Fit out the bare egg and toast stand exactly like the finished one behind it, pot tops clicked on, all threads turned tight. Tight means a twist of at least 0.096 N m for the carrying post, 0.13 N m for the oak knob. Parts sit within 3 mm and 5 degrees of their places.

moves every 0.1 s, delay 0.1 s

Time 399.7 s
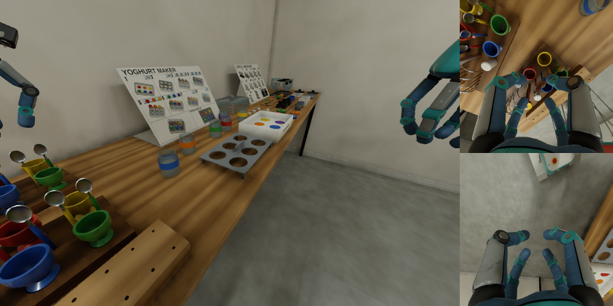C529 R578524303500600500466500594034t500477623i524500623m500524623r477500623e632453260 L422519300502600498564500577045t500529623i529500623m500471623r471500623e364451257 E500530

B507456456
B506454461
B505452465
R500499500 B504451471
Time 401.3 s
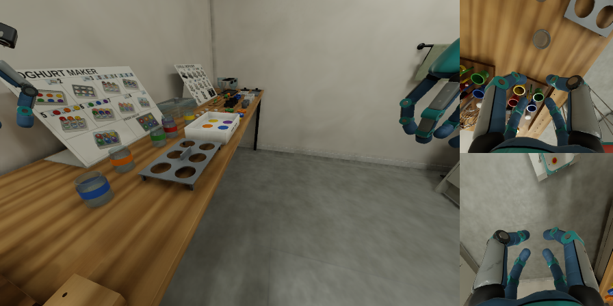C529 R578524304500600500466500594034t500477623i524500623m500524623r477500623e631453262 L422518300502600498564500577045t500529623i529500623m500471623r471500623e363451253 E500530

R499499500 L499499499 B475452543
B474455549
L499499499 B473457552
R499499500 L499499499 B472460553
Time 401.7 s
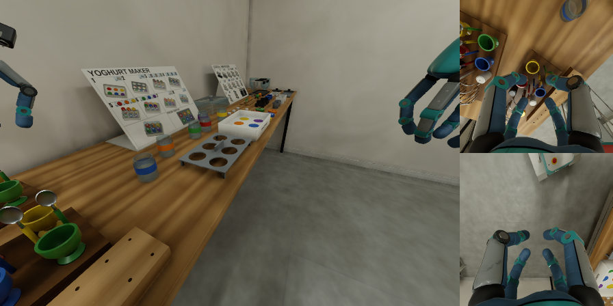C529 R577524304500600500466500594034t500477623i524500623m500524623r477500623e632453261 L421518300502600499564500577045t500529623i529500623m500471623r471500623e363451257 E500530

B474463550
B476467545
B479469539
B482471530
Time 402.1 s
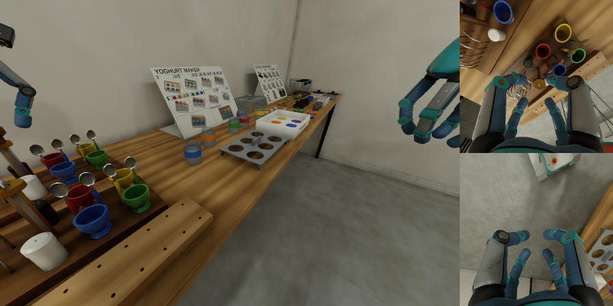C529 R577524304501600500466500594034t500477623i524500623m500524623r477500623e631453263 L421519299502600499564500577045t500529623i529500623m500471623r471500623e362451253 E500530

B486473518
L501499501 B490475505
R501499500 B494475493
hold
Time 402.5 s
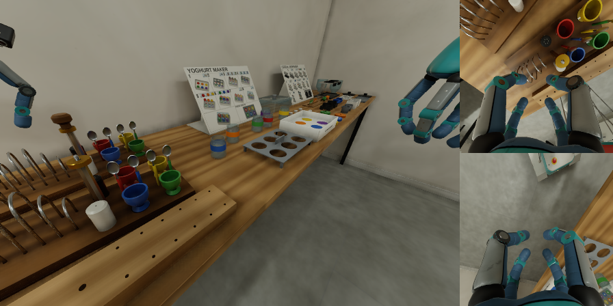C529 R577524304501600500466500594034t500477623i524500623m500524623r477500623e632453261 L421518299502600499564499577045t500529623i529500623m500471623r471500623e363451257 E500530

hold
hold
hold
R500499499
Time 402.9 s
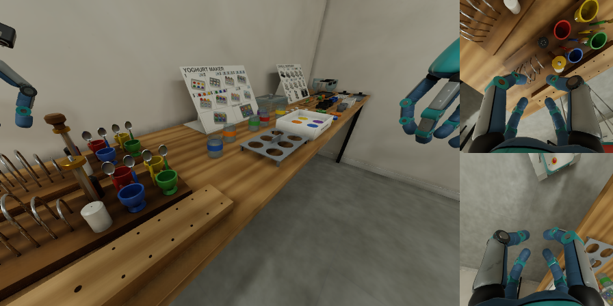C529 R577524304500600500466500594034t500477623i524500623m500524623r477500623e632453260 L421519299502600499564500577045t500529623i529500623m500471623r471500623e363451257 E500530

hold
hold
hold
B500500500 E506500
